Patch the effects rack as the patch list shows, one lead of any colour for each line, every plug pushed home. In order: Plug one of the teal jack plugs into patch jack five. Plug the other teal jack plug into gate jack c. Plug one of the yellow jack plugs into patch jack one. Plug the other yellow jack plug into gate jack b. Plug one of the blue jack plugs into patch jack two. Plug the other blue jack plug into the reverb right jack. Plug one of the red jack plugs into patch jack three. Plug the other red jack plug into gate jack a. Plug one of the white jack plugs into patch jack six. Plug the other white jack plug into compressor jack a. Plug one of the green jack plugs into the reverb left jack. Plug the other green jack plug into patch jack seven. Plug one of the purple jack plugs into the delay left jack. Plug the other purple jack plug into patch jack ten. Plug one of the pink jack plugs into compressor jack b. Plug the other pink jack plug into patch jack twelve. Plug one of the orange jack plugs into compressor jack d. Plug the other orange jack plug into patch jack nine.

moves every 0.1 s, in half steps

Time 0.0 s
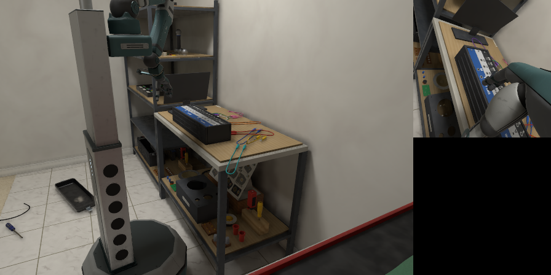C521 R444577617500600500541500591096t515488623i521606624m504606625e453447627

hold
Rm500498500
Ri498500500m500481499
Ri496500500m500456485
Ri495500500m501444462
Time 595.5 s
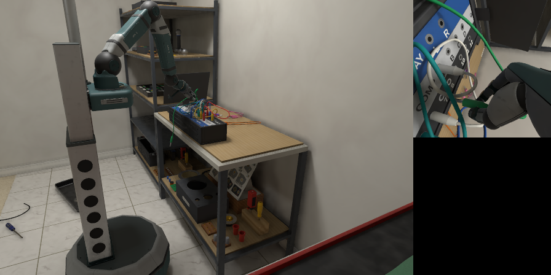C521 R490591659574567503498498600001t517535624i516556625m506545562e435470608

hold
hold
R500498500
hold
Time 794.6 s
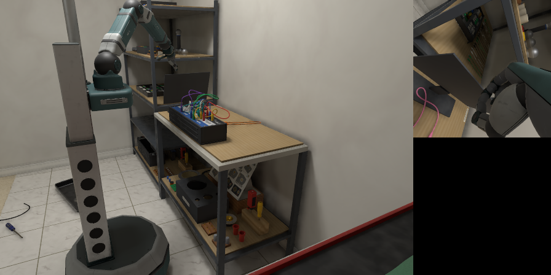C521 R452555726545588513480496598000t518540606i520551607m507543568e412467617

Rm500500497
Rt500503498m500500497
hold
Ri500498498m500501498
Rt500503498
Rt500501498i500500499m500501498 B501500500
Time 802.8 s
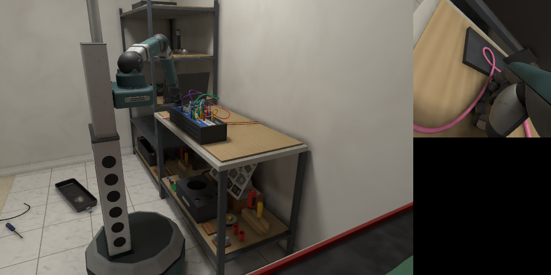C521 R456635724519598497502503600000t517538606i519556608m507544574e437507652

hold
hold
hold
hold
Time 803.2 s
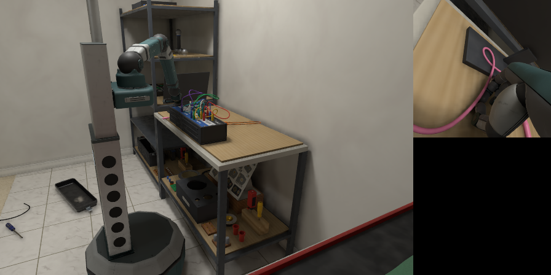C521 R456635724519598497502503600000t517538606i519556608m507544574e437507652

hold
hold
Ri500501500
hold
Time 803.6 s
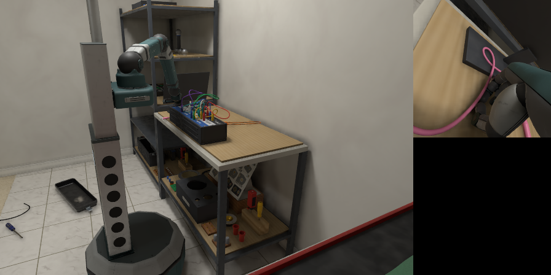C521 R456635724519598497502503600000t517538606i519556608m507544574e437507652

hold
hold
hold
hold
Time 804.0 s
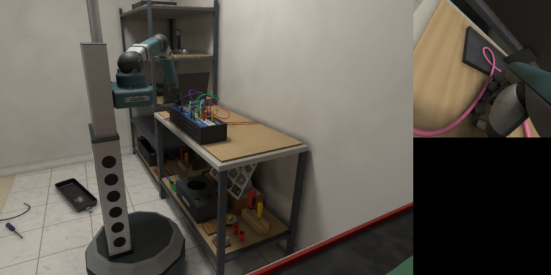C521 R456635724519598497502503600000t517538606i519556608m507544574e437507652

hold
hold
Ri499500501
hold
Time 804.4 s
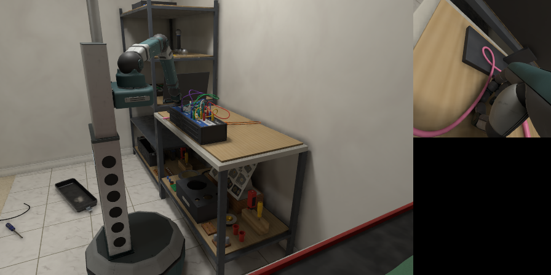C521 R456635724519598497502503600000t517538606i519556608m507544574e437507652

hold
hold
hold
hold
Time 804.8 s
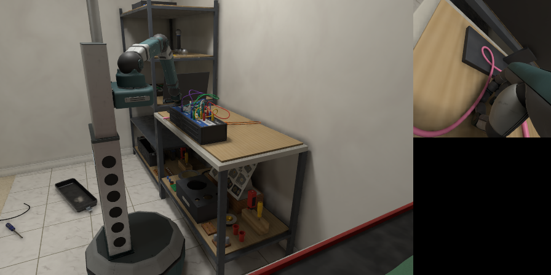C521 R456635724519598497502503600000t517538606i519556608m507544574e437507652

hold
hold
hold
hold
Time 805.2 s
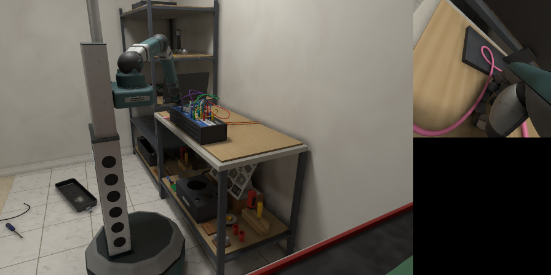C521 R456635724519598497502503600000t517538606i519556608m507544574e437507652

hold
hold
hold
hold
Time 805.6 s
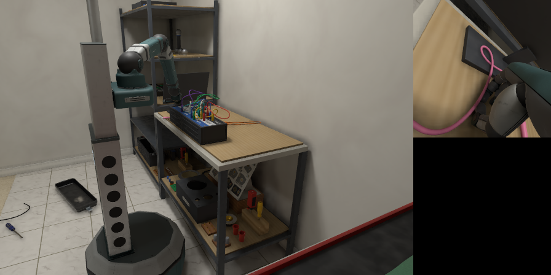C521 R456635724519598497502503600000t517538606i519556608m507544574e437507652

hold
Ri500501500
hold
hold
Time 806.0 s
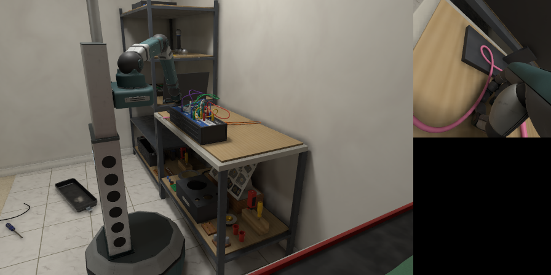C521 R456635724519598497502503600000t517538606i519556608m507544574e437507652

hold
hold
hold
Ri499500500
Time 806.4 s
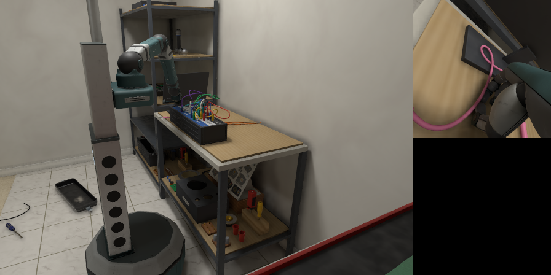C521 R456635724519598497502503600000t517538606i519556608m507544574e437507652

hold
hold
hold
hold
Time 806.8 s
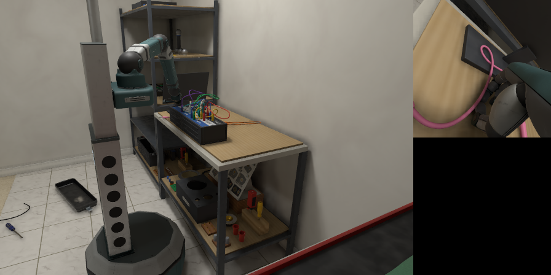C521 R456635724519598497502503600000t517538606i519556608m507544574e437507652

hold
hold
hold
Ri499500501
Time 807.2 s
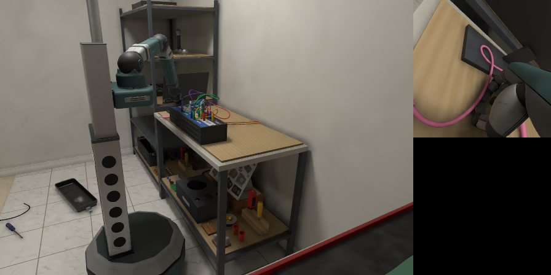C521 R456635724519598497502503600000t517538606i519556608m507544574e437507652

R491502496500498500500
R473502490500496500500
R460502485500494500500
R457502482500492500500
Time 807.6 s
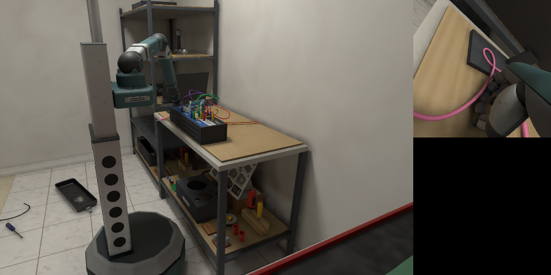C521 R452635722519598498499502600000t517538606i519556608m507544574e435506652

R457502482498492500500
R457502482498492500500
R457502481500494500500
R459502481500494500500
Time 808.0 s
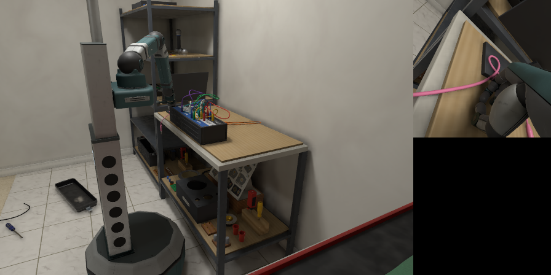C521 R444635719519598499494503600000t517538606i518556608m507544574e431503652

R459502481500494500500
R459502481498492500500i500499500
R469502483
R484502490
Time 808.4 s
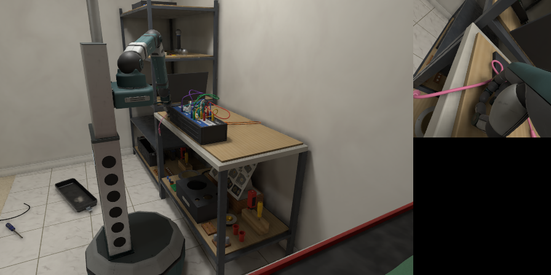C521 R437635716519598499490503599000t517538606i519556608m507544574e428501652

R493502496500498500500
hold
R498502500500500500500
Ri500501500
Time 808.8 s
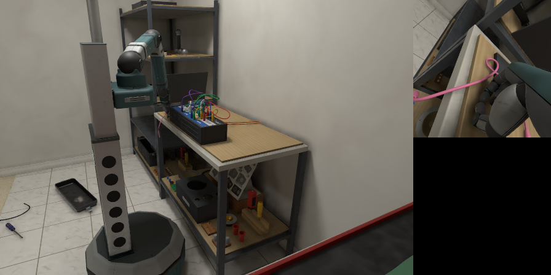C521 R436635715519598499489503599000t517538606i519555608m507544574e427501652

hold
hold
hold
hold
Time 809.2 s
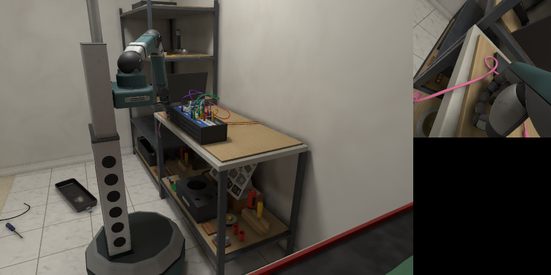C521 R436635715519598499489503599000t517538606i519555607m507544574e427501652

Ri499501501
hold
hold
Ri499502501
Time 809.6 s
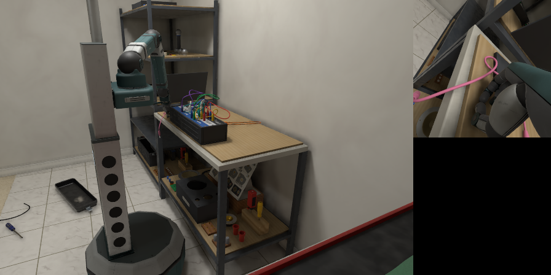C521 R436635715519598499489503599000t517538606i519555608m507544574e427501652

hold
hold
hold
hold
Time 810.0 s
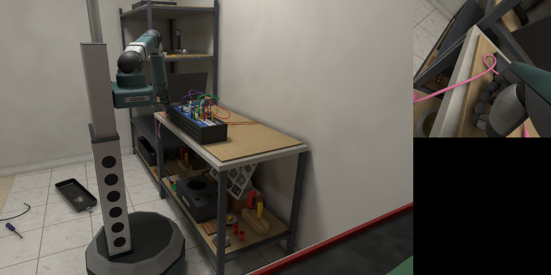C521 R436635715519598499489503599000t517538606i519556608m507544574e427501652

hold
hold
hold
hold
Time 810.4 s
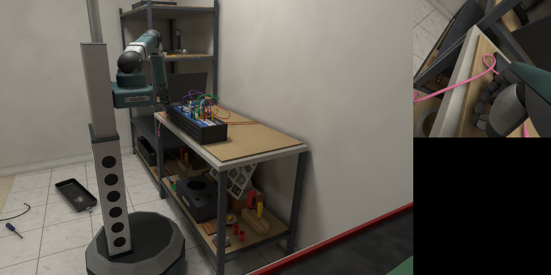C521 R436635715519598499489503599000t517538606i519556608m507544574e427501652

hold
Ri499501501
hold
hold
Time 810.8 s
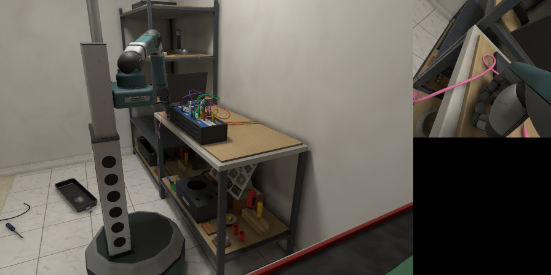C521 R436635715519598499489503599000t517538606i519556608m507544574e427501652

hold
hold
Ri499501501
hold
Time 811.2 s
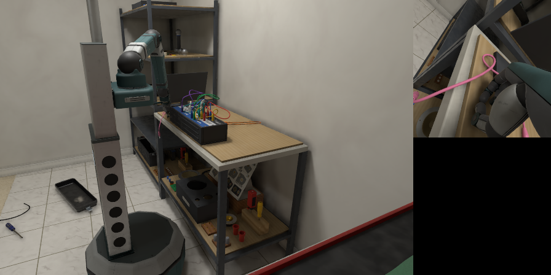C521 R436635715519598499489503599000t517538606i519556608m507544574e427501652

hold
hold
hold
hold
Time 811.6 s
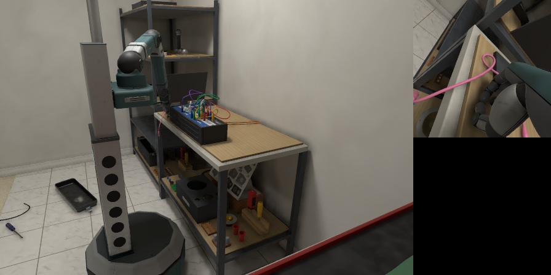C521 R436635715519598499489503599000t517538606i519556608m507544574e427501652

hold
hold
hold
hold
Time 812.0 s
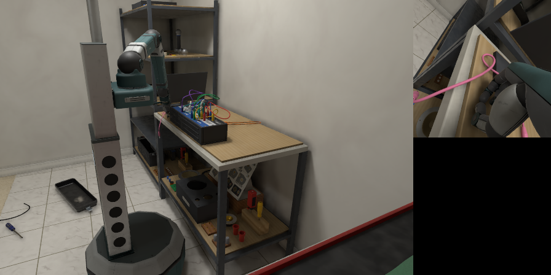C521 R436635715519598499489503599000t517538606i519556608m507544574e427501652

hold
hold
hold
hold
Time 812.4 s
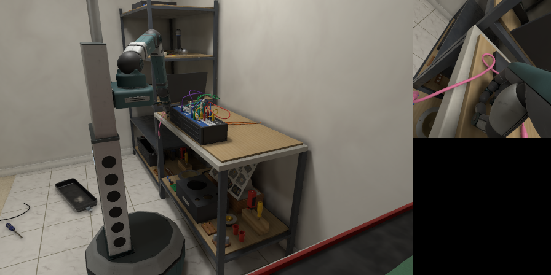C521 R436635715519598499489503599000t517538606i519556608m507544574e427501652

hold
hold
hold
hold
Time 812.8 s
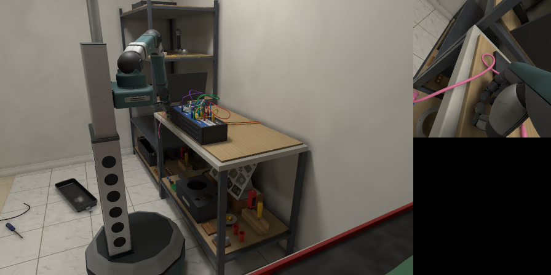C521 R435635715519598499489503599000t517538606i519556608m507544574e427501652

hold
hold
hold
hold
hold
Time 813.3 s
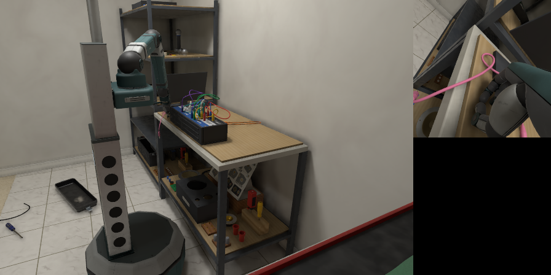C521 R435635715519598499489503599000t517538606i519556608m507544574e427501652

Ri500500501
hold
hold
hold
hold
